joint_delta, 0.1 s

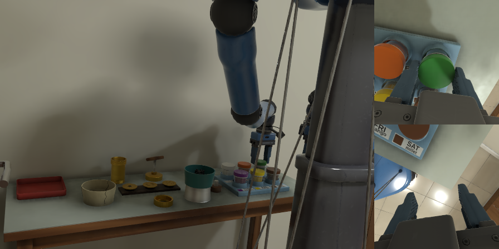R joints 4 -10 131 0 -113 -58, 377 -238 153, 14 -1 -99, 80 -59 12, 66. L joints -37 35 57 0 -92 51, 526 -119 81, 0 0 -100, 24 -97 0, 54. Torso joints 741. Base. Camera -794 512 488, 96 -22 -19, -21 -97 8

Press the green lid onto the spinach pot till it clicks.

R501502497500500500500 L500506459499536500490 B500500500
